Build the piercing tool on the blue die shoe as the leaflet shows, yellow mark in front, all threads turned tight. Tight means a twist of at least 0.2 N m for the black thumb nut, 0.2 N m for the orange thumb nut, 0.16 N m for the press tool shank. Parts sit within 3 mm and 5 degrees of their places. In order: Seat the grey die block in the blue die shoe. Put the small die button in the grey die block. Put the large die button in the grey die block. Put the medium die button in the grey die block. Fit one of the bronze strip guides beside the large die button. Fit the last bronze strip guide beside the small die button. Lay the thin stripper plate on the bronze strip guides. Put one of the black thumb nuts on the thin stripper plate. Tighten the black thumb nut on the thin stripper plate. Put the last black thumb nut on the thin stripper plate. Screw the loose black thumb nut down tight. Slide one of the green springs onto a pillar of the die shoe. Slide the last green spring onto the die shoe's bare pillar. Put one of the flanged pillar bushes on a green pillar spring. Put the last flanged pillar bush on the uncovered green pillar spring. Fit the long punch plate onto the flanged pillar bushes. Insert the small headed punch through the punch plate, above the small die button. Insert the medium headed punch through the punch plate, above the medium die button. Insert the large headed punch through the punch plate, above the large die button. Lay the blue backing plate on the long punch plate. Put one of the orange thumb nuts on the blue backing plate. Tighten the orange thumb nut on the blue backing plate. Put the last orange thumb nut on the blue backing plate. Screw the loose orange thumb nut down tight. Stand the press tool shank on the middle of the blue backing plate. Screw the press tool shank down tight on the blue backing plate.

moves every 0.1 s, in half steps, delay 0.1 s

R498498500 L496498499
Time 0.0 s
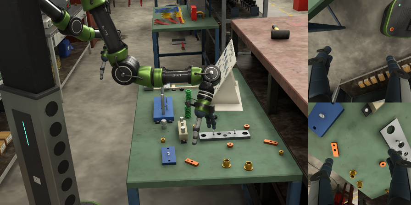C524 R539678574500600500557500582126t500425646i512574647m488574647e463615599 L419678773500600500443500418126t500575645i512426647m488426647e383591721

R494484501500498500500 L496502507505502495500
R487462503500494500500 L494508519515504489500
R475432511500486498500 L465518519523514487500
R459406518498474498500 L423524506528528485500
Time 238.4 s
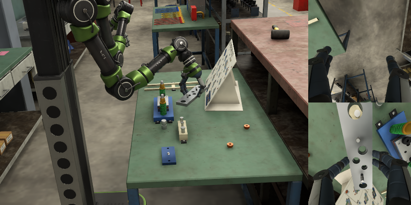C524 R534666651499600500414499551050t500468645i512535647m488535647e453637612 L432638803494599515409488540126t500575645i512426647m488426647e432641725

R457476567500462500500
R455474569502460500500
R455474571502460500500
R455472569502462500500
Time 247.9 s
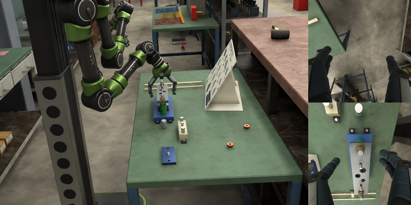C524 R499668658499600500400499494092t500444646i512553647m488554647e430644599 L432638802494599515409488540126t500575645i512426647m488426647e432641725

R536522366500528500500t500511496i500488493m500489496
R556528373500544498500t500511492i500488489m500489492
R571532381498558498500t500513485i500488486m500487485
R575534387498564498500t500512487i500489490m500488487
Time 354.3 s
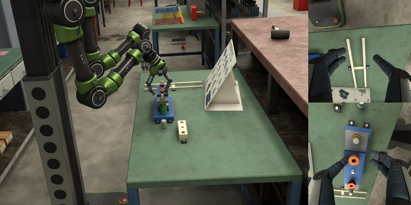C524 R495667667500600499403500478050t500466646i512533647m488533646e423643605 L477666764500600500517500598065t500542645i512460646m488460646e409644701

R472498454
R460498444
R450500452t500508499
R450500482t500510499
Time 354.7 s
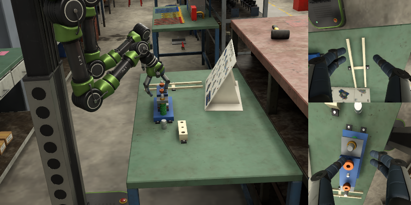C524 R491667661500600500403500475056t500459646i512533647m488533646e419644600 L478666764500600500517500598065t500542645i512460646m488460646e409644701

R462500516t500508499
R486500546t500501500
R510500562t500498500
R530500558
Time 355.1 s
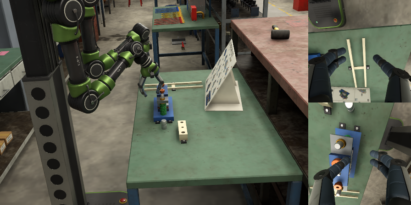C524 R486667664500600500403500475046t500470645i512533647m488533646e416644598 L477666764500600500517500598065t500542645i512460646m488460646e409644701

R544500544t500494501
R546500512t500490502
R538500478t500489502
R514500450t500492501
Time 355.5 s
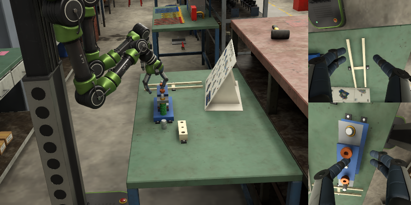C524 R492667671500600500403500475049t500467645i512533647m488533646e422643605 L477666765500600500517500598065t500542645i512460646m488460646e409644701

R488500432
R466498434
R452498450t500505500
R452498484t500507499
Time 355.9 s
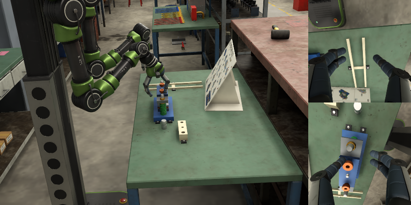C524 R491667661500600500403500475058t500458646i512533647m488533646e419644600 L477666764500600500517500598065t500542645i512460646m488460646e409644701

R464500516t500506499
R488500546
R510500560t500502500
R530498560
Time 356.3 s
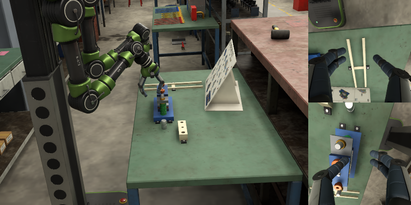C524 R486667664500600499403500475048t500468645i512533647m488533646e416644598 L477666764500600500517500598065t500542645i512460646m488460646e409644701

R544500546
R546500514t500490502
R538502480t500489502
R514500448t500491501
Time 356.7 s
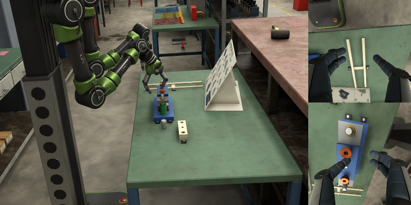C524 R492666671500600500403500475048t500468645i512533647m488533646e422643605 L477666765500600500517500598065t500542645i512460646m488460646e409644701

R490500430
R466500432
R452500450t500504500
R452500484t500507500
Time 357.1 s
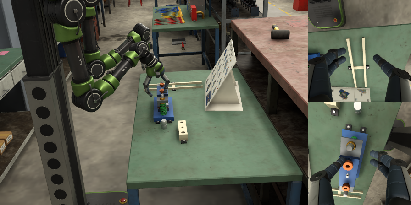C524 R491667661500600500403500475058t500458646i512533647m488533646e419644600 L477666764500600500517500598065t500542645i512460646m488460646e409644701

R464500516t500506499
R488500544t500504499
R510500560
R530498558
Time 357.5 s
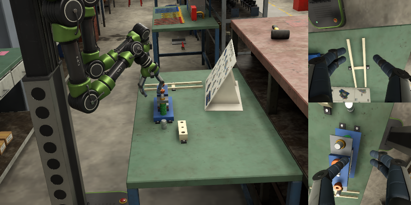C524 R486667664500600499403500475048t500468645i512533647m488533646e416644598 L477666764500600500517500598065t500542645i512460646m488460646e409644701

R544498546
R546500514t500491502
R538500480t500489502
R514500448t500492501
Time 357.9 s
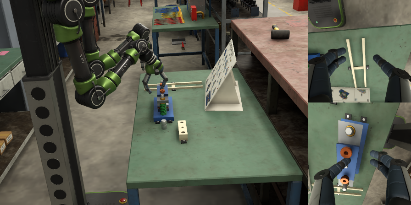C524 R492667671500600500403500475048t500468645i512533647m488533646e422643605 L477666765500600500517500598065t500542645i512460646m488460646e409644701

R490500430t500495501
R466500432
R452500448t500505500
R452500482t500508500
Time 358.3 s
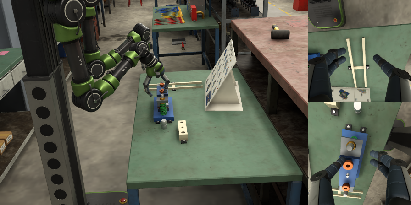C524 R491667661500600500403500475059t500457646i512533647m488533646e419644600 L477666764500600500517500598065t500542645i512460646m488460646e409644701

R464500516t500507499
R488500546
R508500558
R512498546
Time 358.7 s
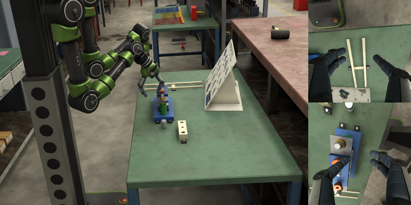C524 R485667663500600500403500475050t500466646i512533647m488533646e416644598 L477666764500600500517500598065t500542645i512460646m488460646e409644701

R510498526t500495501
Rt500493501
R502500500t500492501
Rt500492501
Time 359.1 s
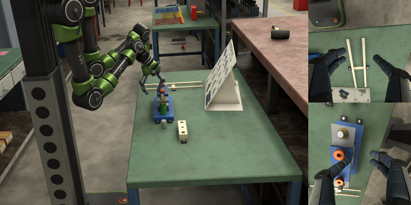C524 R487667669500600499403500475046t500470645i512533647m488533646e420643602 L477666764500600500517500598065t500542645i512460646m488460646e409644701

Rt500492501
R504500498t500492501
R520500506t500492501
R536500514t500492501
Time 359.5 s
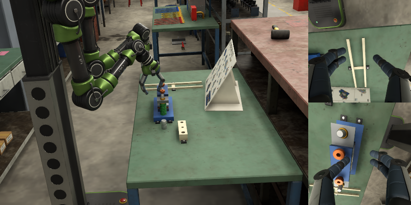C524 R487667669500600500403500475048t500468645i512533647m488533646e420643602 L477666764500600500517500598065t500542645i512460646m488460646e409644701

R542500500t500492501
R536500478t500494500
R514500452t500500499
R490498436t500504499
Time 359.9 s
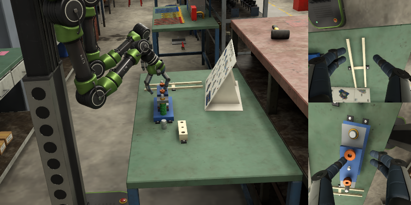C524 R494667669500600500403500475056t500460646i512533647m488533646e423643605 L478666764500600500517500598065t500542645i512460646m488460646e409644701

R466498438t500506500
R452498450t500508500
R452500482t500510500
R462500512
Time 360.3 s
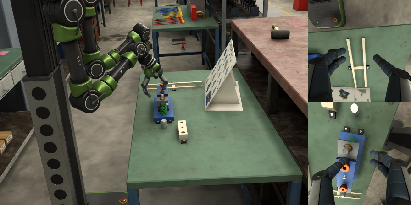C524 R489667660500600500403500475052t500464646i512533647m488533646e417644598 L477666764500600500517500598065t500542645i512460646m488460646e409644701

R486500542t500501500
R508500560
R528498560t500498500
R542498548
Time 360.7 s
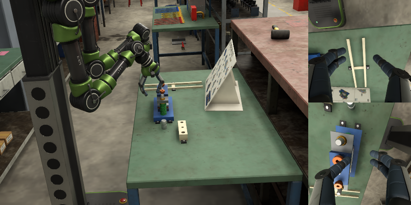C524 R486667666500600500403500475044t500472645i512533647m488533646e418644600 L477666764500600500517500598065t500542645i512460646m488460646e409644701

R544498516t500491501
R540500484t500488501
R518500452t500490501
R494500432t500493500
